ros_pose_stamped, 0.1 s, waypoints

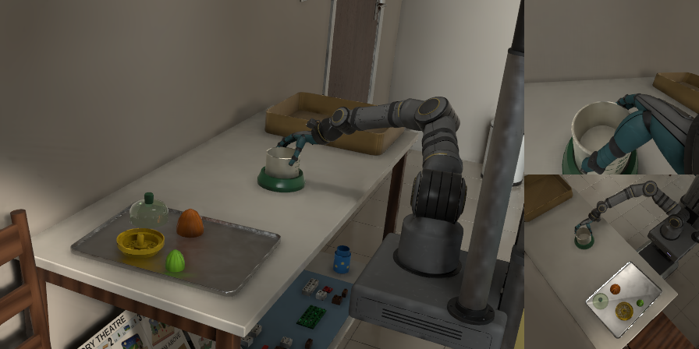R 559 -357 86, 44 42 -80, 72 -69 3, 81, tips 16 -10 103, 18 97 98, 2 95 100. Base. Camera -130 1354 782, 38 -85 -38, -90 -43 6
pose: {position: {x: 0.5586, y: -0.3572, z: 0.0860}, orientation: {x: -0.870, y: -0.375, z: -0.299, w: 0.113}}
gripper: {position: 0.0806}
thumb: {thumb_x: 0.0156, thumb_y: -0.0099, thumb_z: 0.1028}
index: {index_x: 0.0183, index_y: 0.0975, index_z: 0.0984}
middle: {middle_x: 0.0024, middle_y: 0.0950, middle_z: 0.1005}
base: {forward: 0.0000, left: 0.0000, turn_left: 0.000}

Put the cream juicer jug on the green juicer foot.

pose: {position: {x: 0.5584, y: -0.3575, z: 0.0786}, orientation: {x: -0.870, y: -0.375, z: -0.299, w: 0.112}}
gripper: {position: 0.0779}
thumb: {thumb_x: 0.0159, thumb_y: 0.0106, thumb_z: 0.1062}
index: {index_x: 0.0184, index_y: 0.0850, index_z: 0.1022}
middle: {middle_x: 0.0033, middle_y: 0.0841, middle_z: 0.1022}
